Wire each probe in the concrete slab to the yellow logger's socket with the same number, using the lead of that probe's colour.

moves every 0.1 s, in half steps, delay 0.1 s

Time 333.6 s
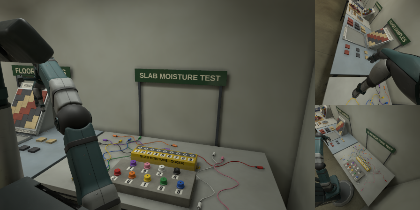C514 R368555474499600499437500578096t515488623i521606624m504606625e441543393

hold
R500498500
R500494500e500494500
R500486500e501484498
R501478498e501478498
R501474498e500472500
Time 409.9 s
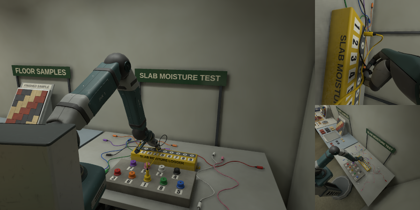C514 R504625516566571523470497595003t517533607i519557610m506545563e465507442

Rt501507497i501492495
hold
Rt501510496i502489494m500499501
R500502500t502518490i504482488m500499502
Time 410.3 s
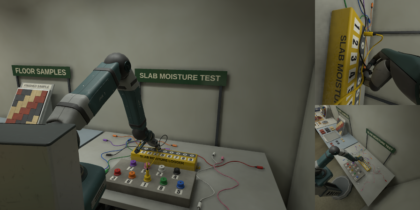C514 R504625516566571523470497595003t517533607i518557610m506545563e465507442

Rt504526483i506475481
Rt505528480i507473477
Rm500501499
R500496500
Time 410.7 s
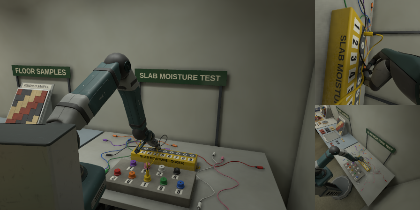C514 R504625516566571523470497595002t517534607i518557610m506544564e465507442

R500492500
R503486500500500500500m500500499
R503486500
R502490501
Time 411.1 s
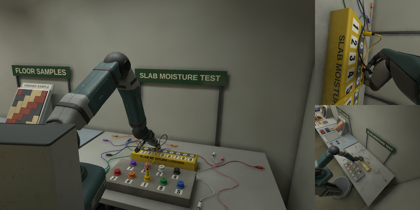C514 R504624516566572523470497595002t517534607i518557610m506545563e464506441

hold
hold
hold
R498502499503496492500
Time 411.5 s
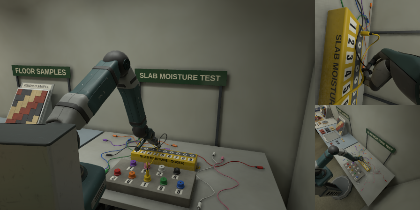C514 R504623516566572523470497595002t517534607i518557610m506545563e464505440

R498504499505492487500
R497506500506492482500
R496506499506492482500
hold
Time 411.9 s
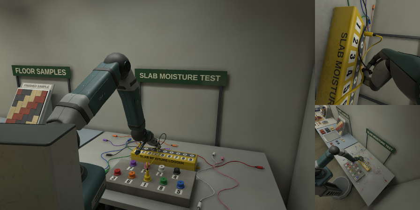C514 R504623517571564529465496593002t517534607i518557610m506545563e464507442

R500502500501498496500
hold
hold
R500498500500502503500
